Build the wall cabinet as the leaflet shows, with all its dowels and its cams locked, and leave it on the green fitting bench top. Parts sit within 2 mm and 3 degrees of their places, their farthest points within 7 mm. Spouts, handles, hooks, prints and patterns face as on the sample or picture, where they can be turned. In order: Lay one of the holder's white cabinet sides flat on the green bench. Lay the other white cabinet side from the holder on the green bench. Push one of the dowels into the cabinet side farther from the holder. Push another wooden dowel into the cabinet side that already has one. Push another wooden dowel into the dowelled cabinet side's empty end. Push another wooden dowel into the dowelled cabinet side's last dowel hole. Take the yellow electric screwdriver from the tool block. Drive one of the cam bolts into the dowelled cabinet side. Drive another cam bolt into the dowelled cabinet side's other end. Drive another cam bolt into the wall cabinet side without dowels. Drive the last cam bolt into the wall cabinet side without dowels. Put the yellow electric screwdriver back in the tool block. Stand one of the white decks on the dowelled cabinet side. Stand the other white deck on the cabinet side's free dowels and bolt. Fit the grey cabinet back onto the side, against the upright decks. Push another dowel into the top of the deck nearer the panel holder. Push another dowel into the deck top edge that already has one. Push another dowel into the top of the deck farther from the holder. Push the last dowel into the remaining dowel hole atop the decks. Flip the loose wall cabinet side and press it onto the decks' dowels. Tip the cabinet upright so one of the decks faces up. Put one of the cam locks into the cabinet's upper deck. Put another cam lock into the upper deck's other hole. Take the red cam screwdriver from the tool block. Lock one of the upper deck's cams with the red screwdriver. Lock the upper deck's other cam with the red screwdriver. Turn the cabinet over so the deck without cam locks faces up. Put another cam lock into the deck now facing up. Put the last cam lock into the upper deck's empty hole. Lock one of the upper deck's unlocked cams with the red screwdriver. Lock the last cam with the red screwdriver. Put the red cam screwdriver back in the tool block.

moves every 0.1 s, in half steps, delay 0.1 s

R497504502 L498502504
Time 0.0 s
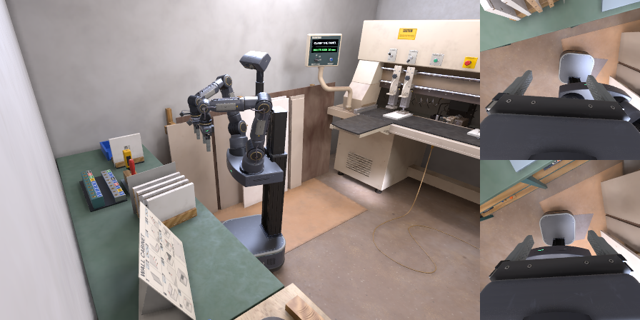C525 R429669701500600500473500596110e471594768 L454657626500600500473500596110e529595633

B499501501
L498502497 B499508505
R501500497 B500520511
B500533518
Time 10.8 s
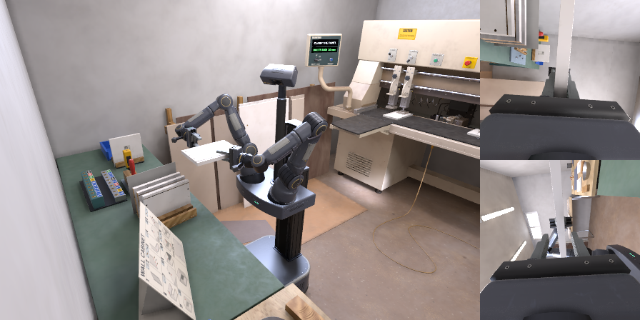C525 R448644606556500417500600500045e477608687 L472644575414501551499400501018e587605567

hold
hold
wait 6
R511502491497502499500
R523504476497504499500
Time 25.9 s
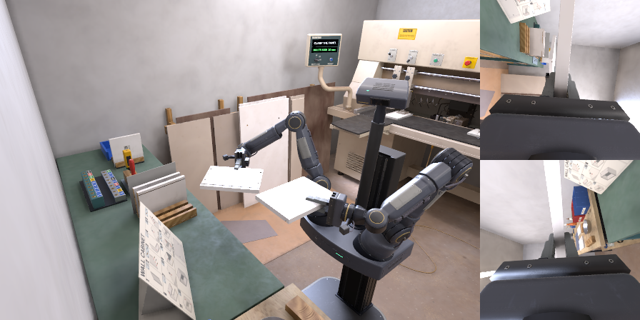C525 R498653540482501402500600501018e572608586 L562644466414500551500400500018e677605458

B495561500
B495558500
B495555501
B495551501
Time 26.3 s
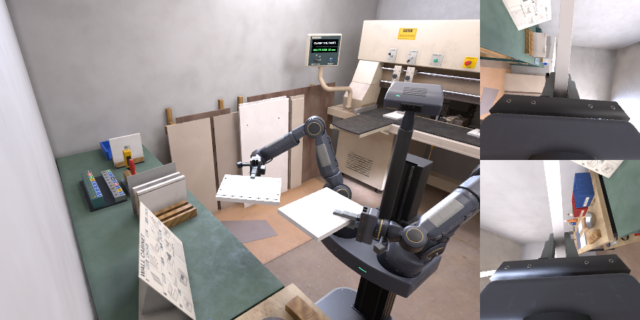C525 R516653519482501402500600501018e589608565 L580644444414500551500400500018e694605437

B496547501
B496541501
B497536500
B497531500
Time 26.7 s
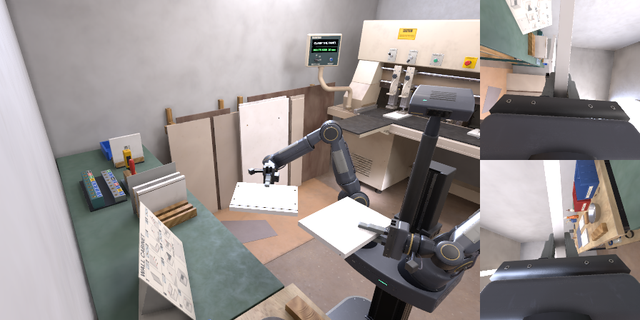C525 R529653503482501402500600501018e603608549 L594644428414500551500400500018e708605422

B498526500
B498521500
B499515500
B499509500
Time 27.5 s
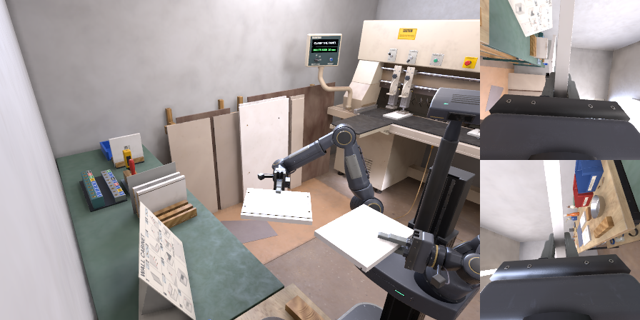C525 R538653492482501402500600501018e612608538 L602644418414500551500400500018e717605411

hold
R500502500500508500500
R496510498500516500500
R493514497497524502500
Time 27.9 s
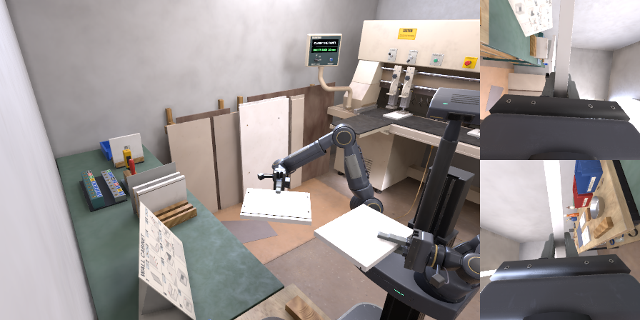C525 R537654492480502402501600502018e612607538 L602644418414500551500400500018e717605411

R489520497497530502500
R487522499497534502500
R487524499497536502500
R490526499497536502500
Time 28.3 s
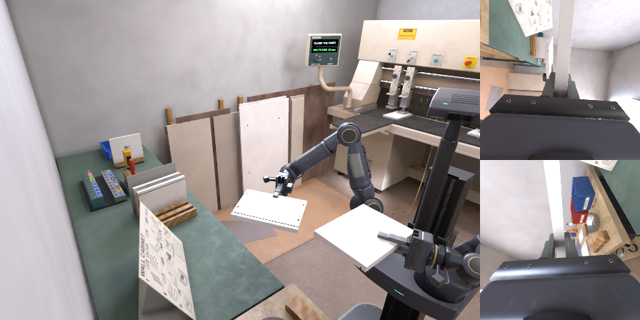C525 R534658492458502409501600502018e618606539 L602644418414500551500400500018e717605411

R490530499497536502500
R488542496497536502500
R487558494497534502500
R487578491497530502500
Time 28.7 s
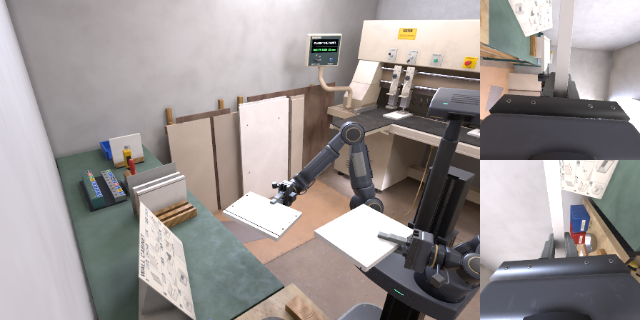C525 R531667491434501425500600501018e620605539 L602644418414500551500400500018e717605411

R486592490497528502500
R487602487498522501500
R492600486499512503500
R493604485499506503500
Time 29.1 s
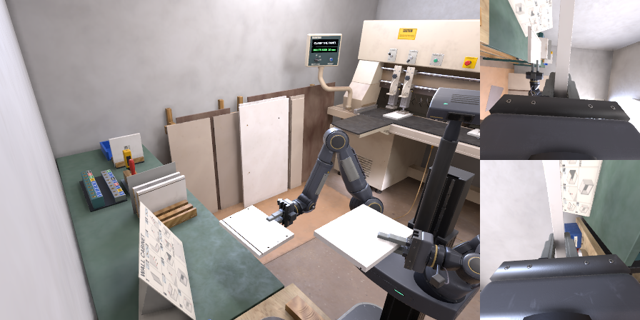C525 R528686489419501441501600500018e599612533 L602644418414500551500400500018e717605411

R493600485499504503500
R494602483
R497600483
R498592489
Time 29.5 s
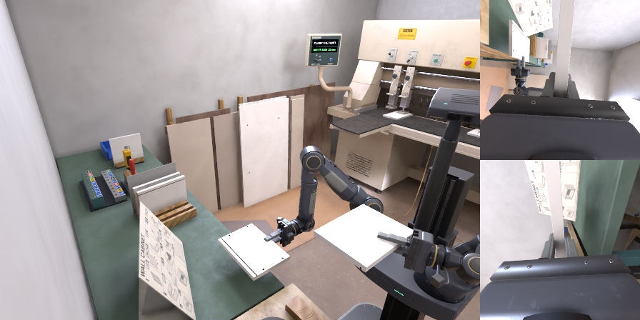C525 R526710485417501444500600501018e575632525 L602644418414500551500400500018e717605411

R500578493
R502552496
R503532498497500502516
R503512501
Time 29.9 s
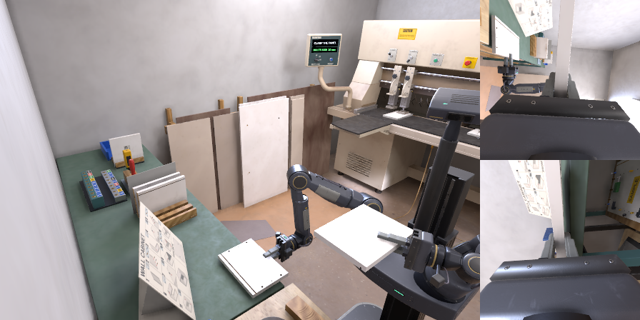C525 R525728483417501444500600501018e563650522 L602644418414500551500400500018e717605411

R501502502
hold
R503498501500500500500
hold
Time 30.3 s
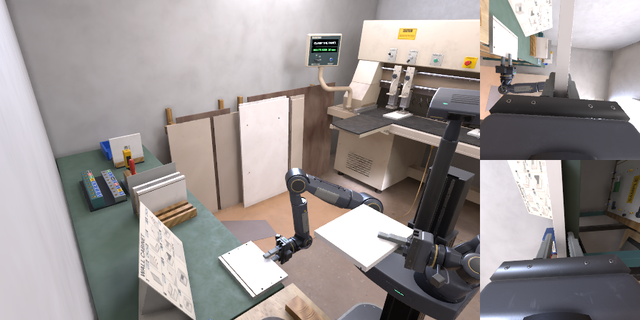C525 R525730484417499444499600500034e562653522 L602644418414500551500400500018e717605411

hold
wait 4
R501500502
hold
hold
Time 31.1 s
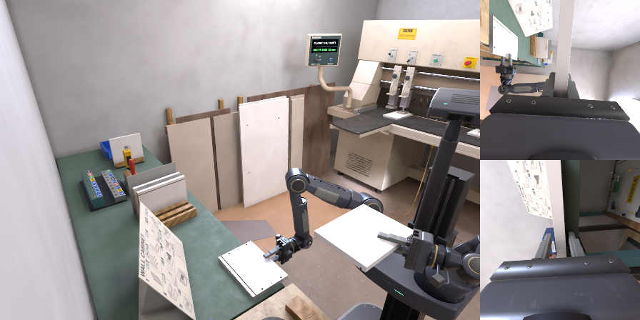C525 R525730484417500444500600500034e562653522 L602644418414500551500400500018e717605411

hold
R517498513
R536498524500500500511
R550496530500498500500e501508539
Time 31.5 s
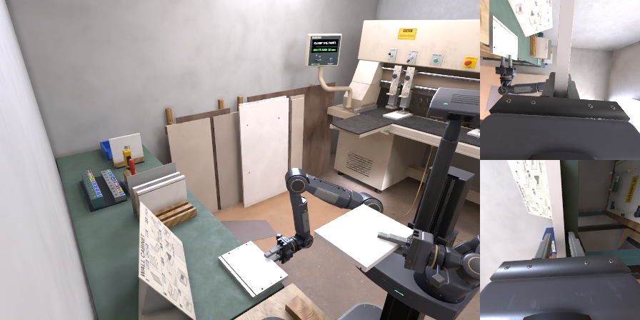C525 R528730485417500444500600500034e562653523 L602644418414500551500400500018e717605411

R553488528500494500500e506502548
R542470511498484501500
R530452488500474500500
R526438474501468502500
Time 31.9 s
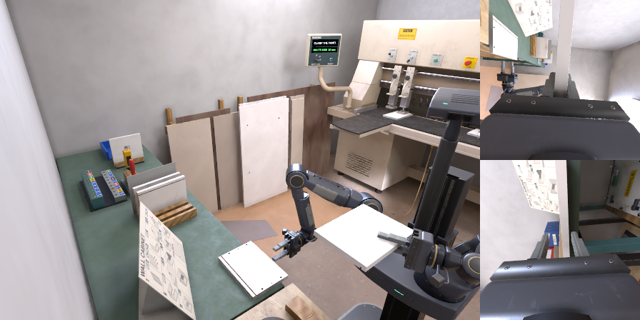C525 R537726489422500437500600500045e563652530 L602644418414500551500400500018e717605411

R529430470501464502500
R529428470500462500500
R527430471500464500500
R528430473500464500500
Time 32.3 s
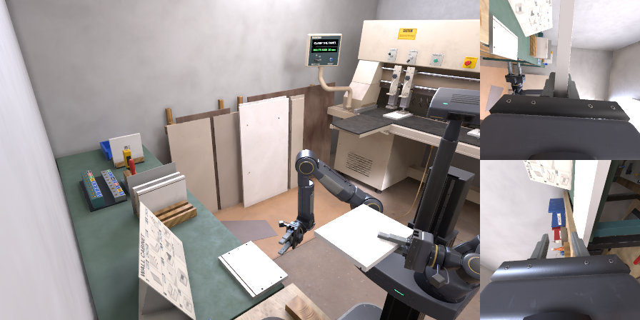C525 R543711483441500419500600500045e573635530 L602644418414500551500400500018e717605411

R528428473500464500500
R529428475498464501500
R529430475498462501500
R529430475500462500500
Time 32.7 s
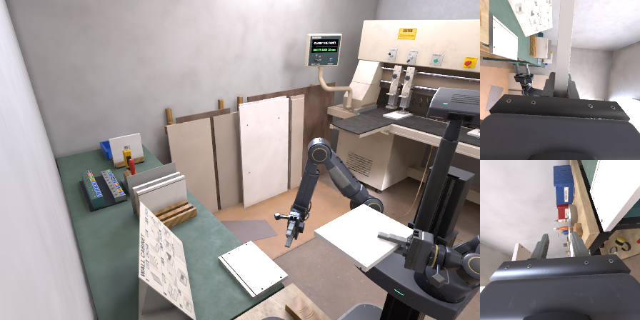C525 R549696477465500406500600500045e585621531 L602644418414500551500400500018e717605411

R531428474500462500500
R532428475500464500500
R530428476498464501500
R531428478498462501500
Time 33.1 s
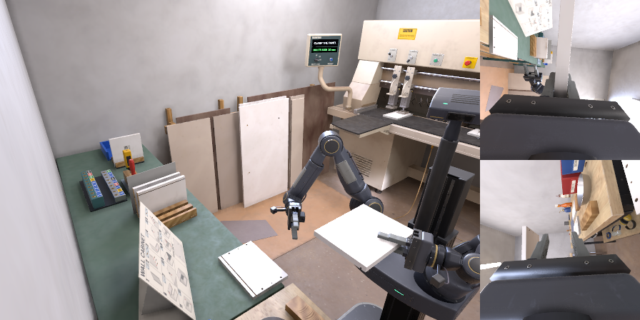C525 R555681471492500400500600500045e596613532 L602644418414500551500400500018e717605411

R531428478500462500500
R531428478500462500500
R529430479498464501500
R531428481498464501500
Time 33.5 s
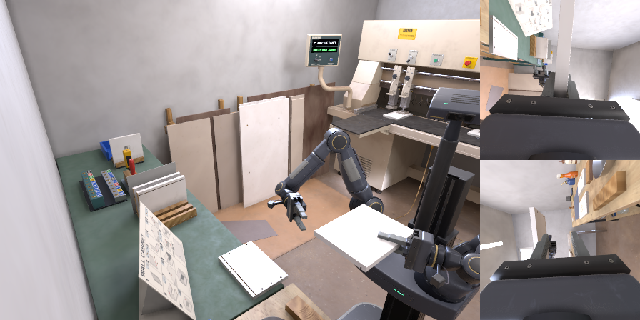C525 R560668467517501401500600501045e603610532 L602644418414500551500400500018e717605411

R532428480500464500500
R536428475500464500500
R538430467497464499500
R547444451497470499500
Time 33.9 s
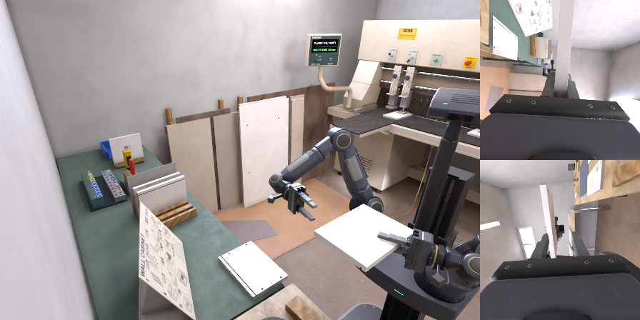C525 R568651461546501411500600501045e605609531 L602644418414500551500400500018e717605411

R553462438500480500500
R548478444500490500500
R533490463
R517498482
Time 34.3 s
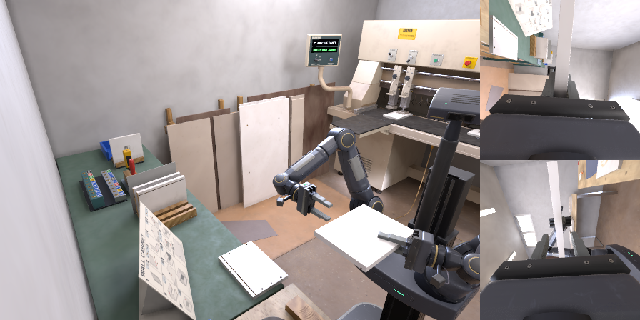C525 R577644449557500418500600500045e606608529 L602644418414500551500400500018e717605411

hold
hold
R501498502
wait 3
R511498488
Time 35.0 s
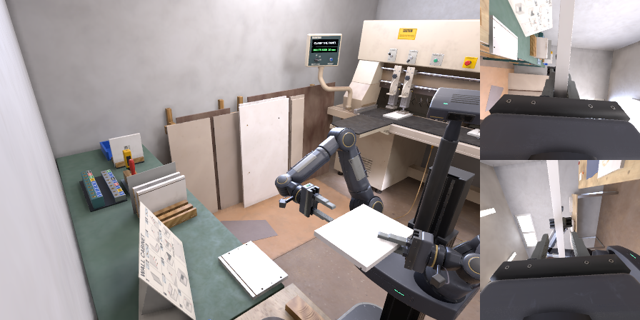C525 R578644448557500418500600500045e606608529 L602644418414500551500400500018e717605411

R524498474
R532496461498502501500
R533496458
R535498457
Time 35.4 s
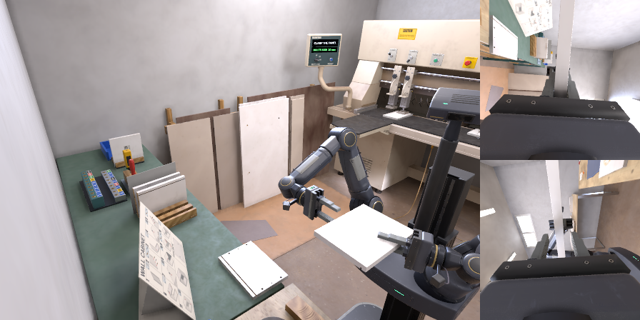C525 R582644443557500418500600500045e607607529 L602644418414500551500400500018e717605411

R532498457
R527500464
R522500475501500502460
R514498484500500500460
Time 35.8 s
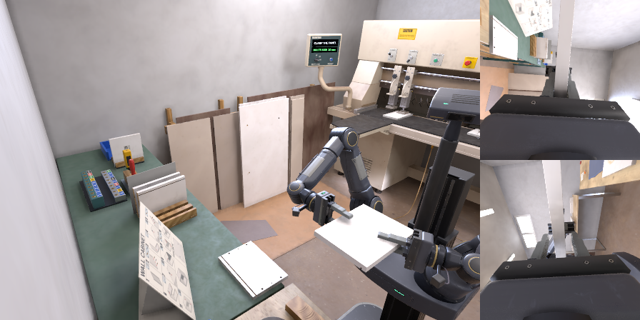C525 R588644433556500417500600499045e608607527 L602644418414500551500400500018e717605411

R506498494500500500460
hold
R504498502500500500471
hold
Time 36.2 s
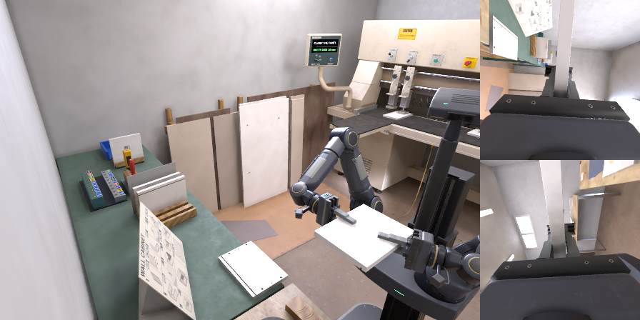C525 R590644431556500417499600500018e608607527 L602644418414500551500400500018e717605411

hold
hold
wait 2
L501498502500500500519
hold
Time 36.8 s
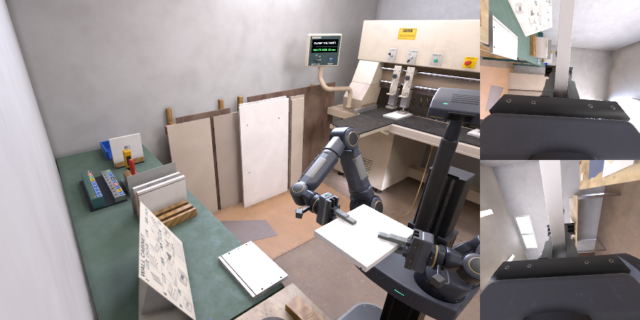C525 R590644431556500417500600500018e608607527 L603644418414500551500400500018e717605411

hold
hold
hold
hold
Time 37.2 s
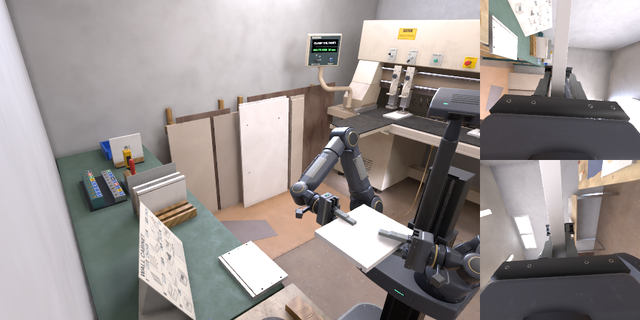C525 R590644431556501417499600501018e608607527 L602644418414500551500400500037e717605411

L511500495
R501496502 L526500489
L545500477
L558500468
L560498467
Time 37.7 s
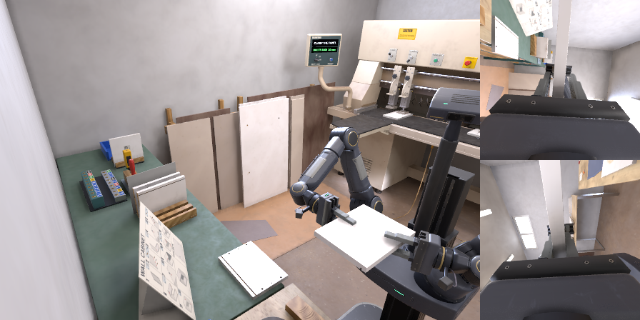C525 R590644431556501417499600501018e608607527 L607644415414500551500400500037e720605412

L548498475
L529500486
L513500494
hold
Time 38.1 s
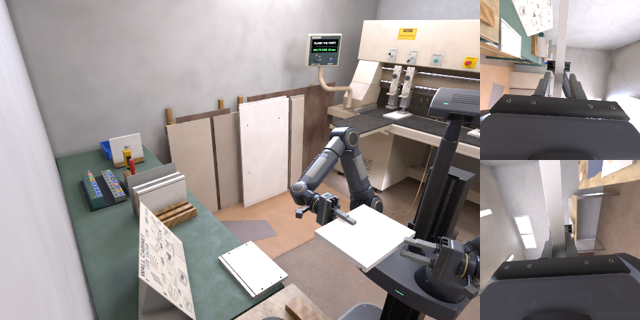C525 R590644431556501417499600501018e608607527 L617644409414500551500400500037e726606416

hold
B500499500
B500494500
B500483499
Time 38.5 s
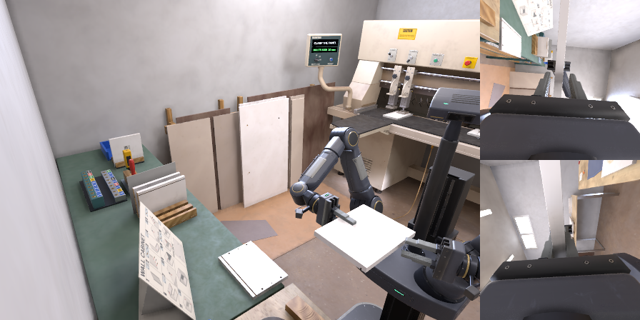C525 R590644431556501417499600501018e608607527 L618644409414500551500400500037e726606416

B500470499
B500459499
B500450499
B501443498
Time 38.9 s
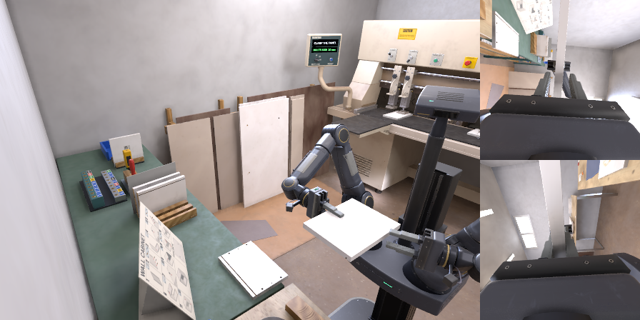C525 R583644441556501417499600501018e601607537 L611644418414500551500400500037e719606425

B501438498
B500436498
B500436498
B500439498
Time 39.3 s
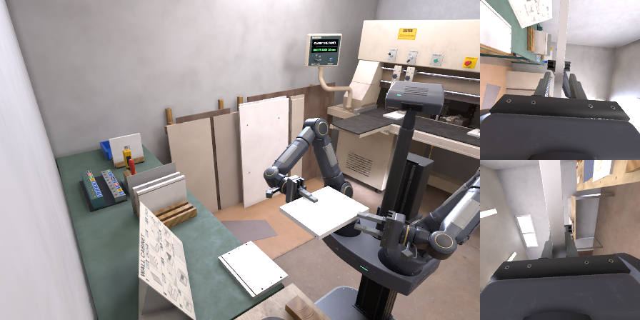C525 R565644466556501417499600501018e586607558 L593644443415500552500400500037e703606447

B501443498
B501450498
B500460499
B500470499
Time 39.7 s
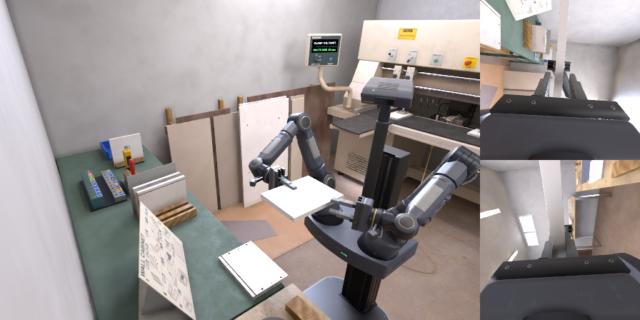C525 R551644486555501417499600500018e572607579 L578644463415500552500400500037e688606467

B500482500
hold
hold
hold
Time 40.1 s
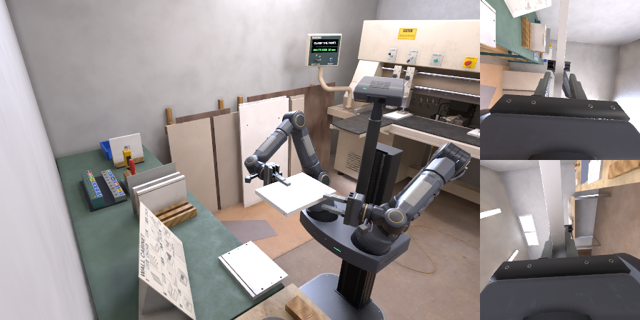C525 R548644491555501417499600501018e568607586 L575644468415500552500400500037e684606474

hold
hold
hold
hold
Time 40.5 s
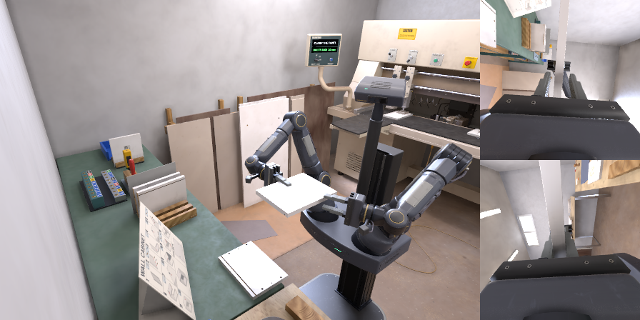C525 R548644491555501417499600501018e568607586 L576644468415500552500400500037e684606474

R497496507504504491500 L506506499494502494483
R491494513507508481500 L508516495486504485500
R485488521510512468500 L515528490478506476500
R479486527514516458500 L519536486471510469500
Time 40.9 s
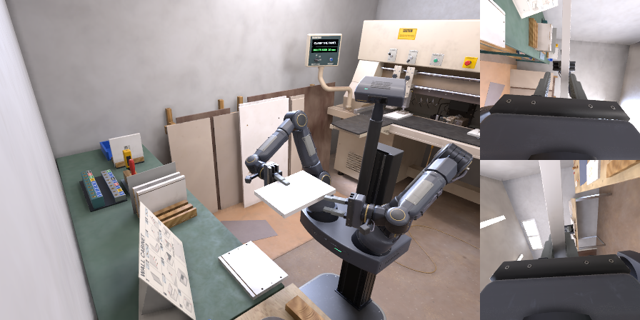C525 R547643493552500414509600505018e569606587 L577646467416510554493400507037e684606474

R475484532517520452500 L522544479463510464500
R473482533517520447500 L526548477461512461500
R472482534515520446500 L527548476460512459500
R472484534515520446500 L527548476459512457500
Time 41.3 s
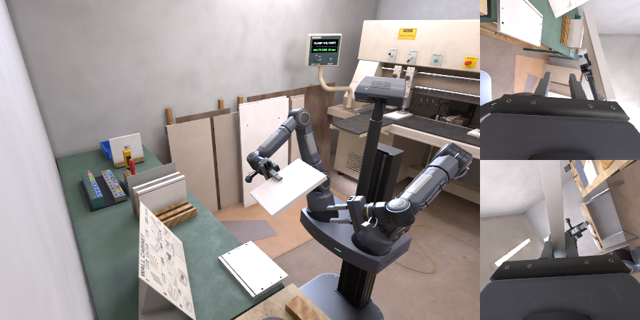C525 R541641499537496407546588514018e574605592 L581656462429546553468411534036e685606475

R472486534514520447500 L529546475460512459500
R473486536510520444500 L531546474459512457500
R473488536507520444500 L531546471459512457500
R472490534507520444500 L531544471460512459500
